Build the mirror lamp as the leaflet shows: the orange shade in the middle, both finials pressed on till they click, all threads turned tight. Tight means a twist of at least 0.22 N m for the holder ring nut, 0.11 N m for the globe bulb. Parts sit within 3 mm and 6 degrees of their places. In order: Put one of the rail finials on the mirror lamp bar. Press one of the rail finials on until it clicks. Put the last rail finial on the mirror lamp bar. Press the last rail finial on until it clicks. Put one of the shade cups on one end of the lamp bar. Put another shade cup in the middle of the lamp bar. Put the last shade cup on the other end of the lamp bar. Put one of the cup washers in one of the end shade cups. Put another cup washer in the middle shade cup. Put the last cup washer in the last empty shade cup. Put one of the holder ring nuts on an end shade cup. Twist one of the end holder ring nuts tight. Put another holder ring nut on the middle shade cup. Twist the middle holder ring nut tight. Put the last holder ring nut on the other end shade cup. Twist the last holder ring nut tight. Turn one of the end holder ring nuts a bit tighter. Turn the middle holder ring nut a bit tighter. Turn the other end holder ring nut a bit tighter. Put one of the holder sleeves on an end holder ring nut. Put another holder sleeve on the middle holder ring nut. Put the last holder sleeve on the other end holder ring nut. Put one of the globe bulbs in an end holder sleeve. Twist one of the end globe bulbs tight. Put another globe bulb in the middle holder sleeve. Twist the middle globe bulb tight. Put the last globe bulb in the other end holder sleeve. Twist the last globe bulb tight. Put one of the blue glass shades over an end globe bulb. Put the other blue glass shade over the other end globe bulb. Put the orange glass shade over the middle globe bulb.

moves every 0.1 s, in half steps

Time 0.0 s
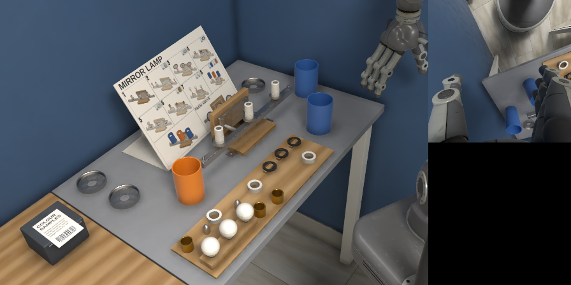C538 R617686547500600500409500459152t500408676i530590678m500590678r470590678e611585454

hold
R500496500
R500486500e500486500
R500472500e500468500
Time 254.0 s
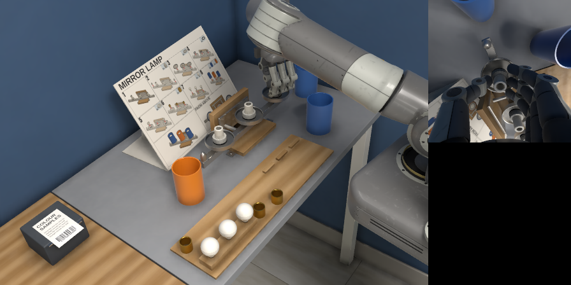C538 R533707581501600497545497411030t500473675i530523678m500526678r470525677e526611488

Ri500499500
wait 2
Rt500501500m500499500
R501502499t500499500i500501499m500501500r500501500
R501498499t500497500i500503499m500502500r500503500
R503488500t500496500i500504500m500504500r500504500
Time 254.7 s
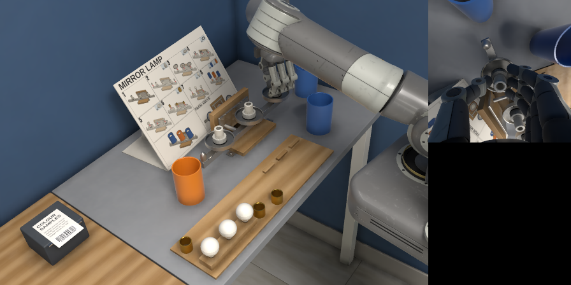C538 R533706581502600497544497410032t500472675i530523677m500527678r470525677e526611488

R503464500t500495500i500505500m500505500r500505500
R501444501500496500500t500496500i500506501r500505500
R500446500500480500500t500497500i500505501r500504501
R500460500500460500500i500504501
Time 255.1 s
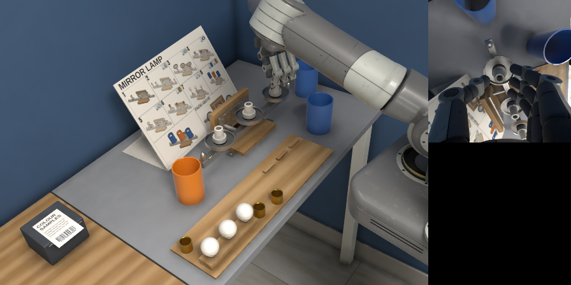C538 R533697581502600498550497414041t500467675i530530678m500532678r470530677e528605487

R500478500497434500500t500498500
R500490500499414499500r500501500
R501496501500408500500
R500500500500406500500e524470502
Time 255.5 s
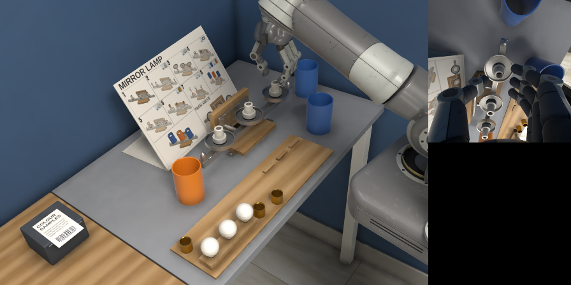C538 R533693581503600498590496457043t500466675i530532678m500532678r470532678e533597488

R500500500500404500500
R500500500500406500500
R501498499500410500500
R501500499500418500500
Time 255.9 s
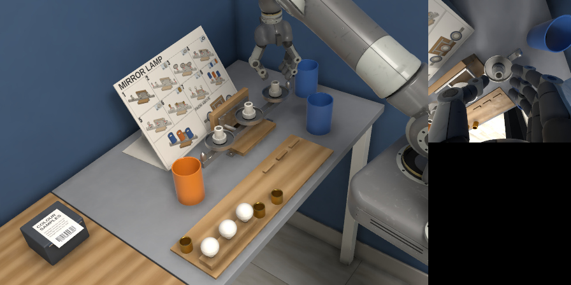C538 R533693582504600501596496528043t500466675i530532678m500532678r470532678e539590488

R499500499500434500500
R500500500500454500500
R500500500500472500500
R501498499500484500500
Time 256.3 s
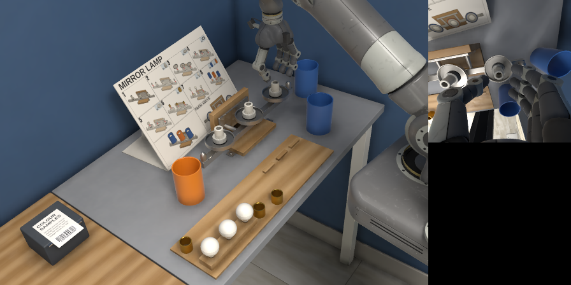C538 R533693582503600502578496563043t500466675i530532678m500532678r470532678e543587489

hold
R500500500
hold
hold
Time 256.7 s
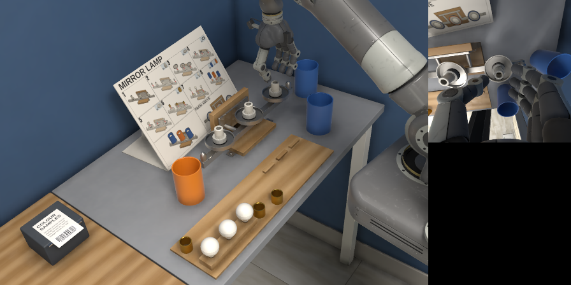C538 R533693581503600502576496565043t500466675i530532678m500532678r470532678e544587489

Rt500500501i500501500r500501500
Rt500492504i500513503m500509503r500513503
Rt500475506i500540504m500527505r500538504
Rt500454503i500574490m500540503r500574490
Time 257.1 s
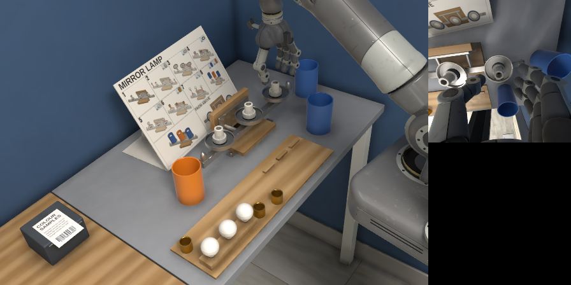C538 R533693581503600502576496565075t500451681i530558683m500549682r470558683e544587489

Rt500451497i500568483m500547497r500567483
Rt500467495i500550477m500534495r500550476
Rt500483496r500523485
Rt500490496i500512490r500514490
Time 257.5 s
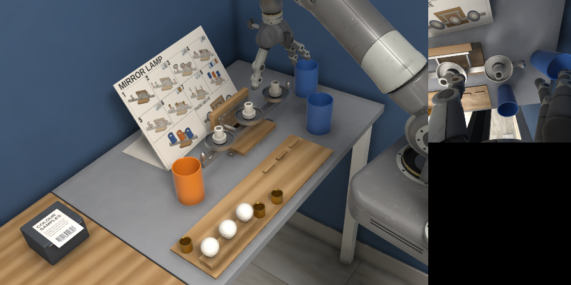C538 R533693581503600503576496565152t500411678i530621661m500589678r470621660e544587489

Rt500494498
Rt500501499i500503497m500496500
Rt500511500m500488500
Rm500488500
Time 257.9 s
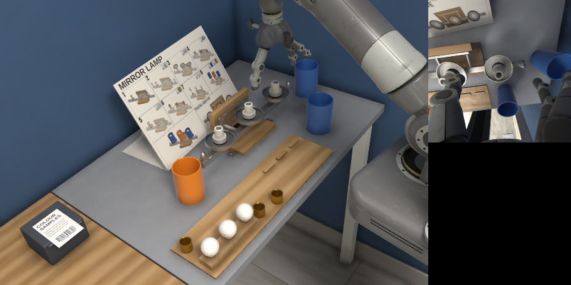C538 R533693581503600503576496565143t500415677i530624657m500581679r470625657e544587489

Rt500510499m500489499
Rt500508499m500489500
Rt500507499m500489500
Rt500506500m500488500
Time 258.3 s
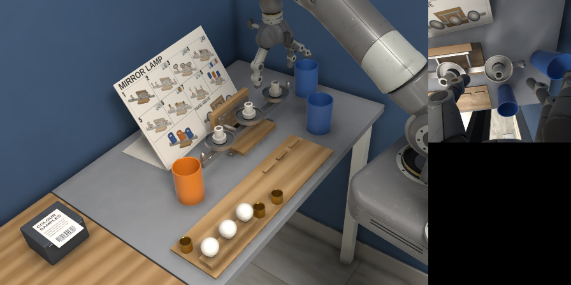C538 R533693581503600502576496565122t500424676i530624657m500569678r470625657e544587489

Rt500507500m500489500
Rt500508500m500489500
Rt500508500m500488500
Rt500509500m500488500
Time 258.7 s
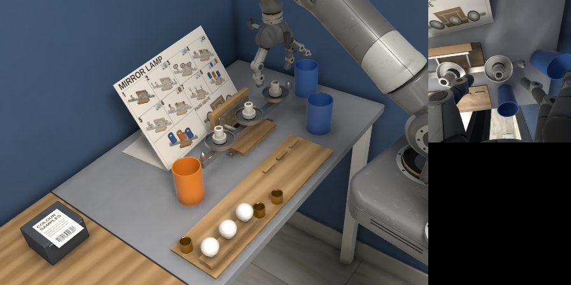C538 R533693581503600502576496565097t500433676i530624657m500553678r470625657e544587489

Rt500509500m500488500
Rt500509500m500488500
Rt500509500m500488500
Rt500510500m500488500
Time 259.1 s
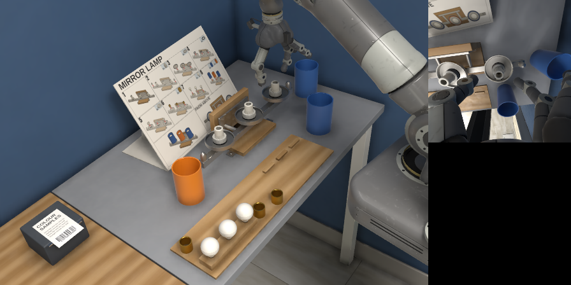C538 R533693581503600502576496565073t500443676i530624657m500539678r470625657e544587489

Rt500510500m500495500
Rt500511500m500495500
Rt500511500
Rt500512500
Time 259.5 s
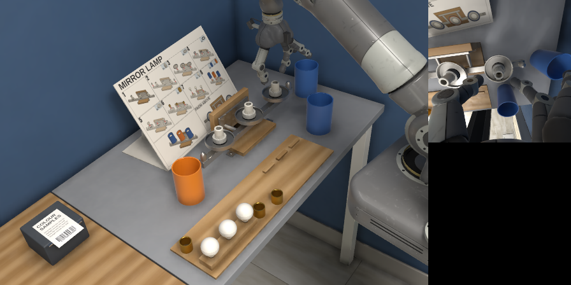C538 R533693581503600503576496565055t500455676i530624657m500533678r470625657e544587489

Rt500512500
Rt500506499i500498502m500490498r500498502
Rt500503500i500501500m500499500r500499500
R500502500t500503499m500502500
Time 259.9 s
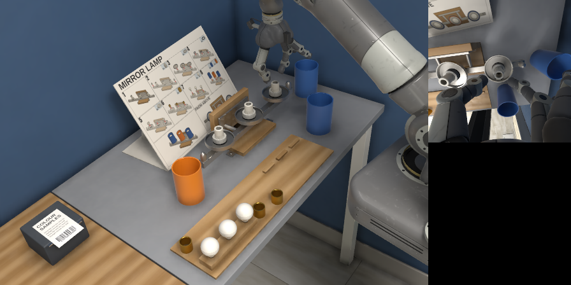C538 R533693581503600502576496565041t500463676i530624657m500528677r470624658e544587489

R500510500r500501499
R500518500t500502500r500503497
R501524501r500503497
R500528500r500505496
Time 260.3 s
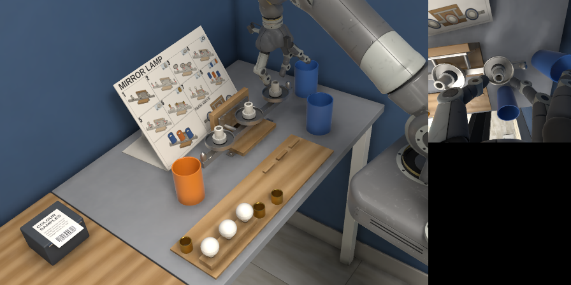C538 R533698582503600502576496565044t500465676i530624658m500532678r470620661e543588490

R500528500
R500528500r500505496
R501528499
R503526500
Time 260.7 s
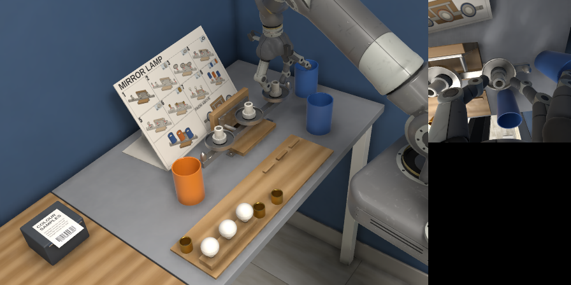C538 R534704581503600502576496565044t500465676i530624658m500532678r470624657e542591492

R500522500e491512505
R500520500499500501500e491512505
R500516500
R501512501
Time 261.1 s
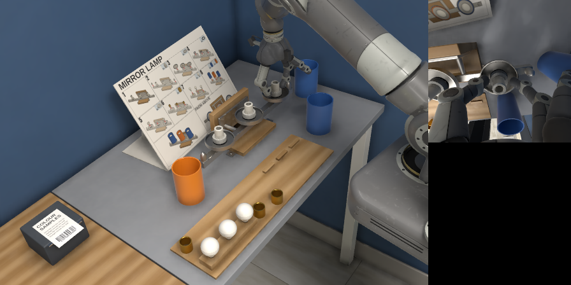C538 R534708582502600502576497565043t500466676i530624658m500532678r470625657e541593493

hold
hold
hold
Rt500499500m500492500
Rt500502499i500501499m500496499r500499501
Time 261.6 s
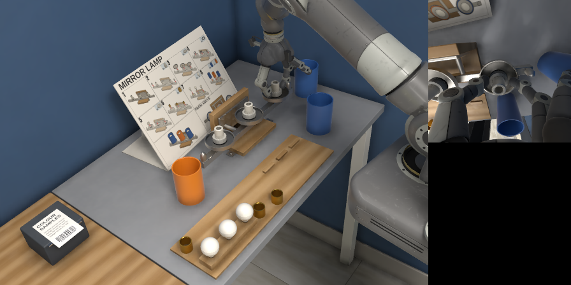C538 R534709582502600502576497565041t500467676i530624658m500531678r470625657e541593493

Rt500510498i500498501m500486496r500496503
Rt500519494i500495504m500476490r500493506
Rt500524492i500493506m500467486r500493506
Ri500494505r500492506
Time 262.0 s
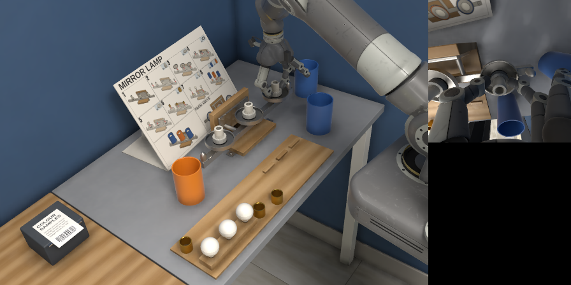C538 R533709581502600502576497565033t500470675i530615666m500526677r470618663e541594493

R500500500501508499500t500524492i500495504m500466486r500492506
R500500500501522499500i500495503r500492506
R500500500500532500500i500496503r500492505
R501500501500536500500i500498501r500492505
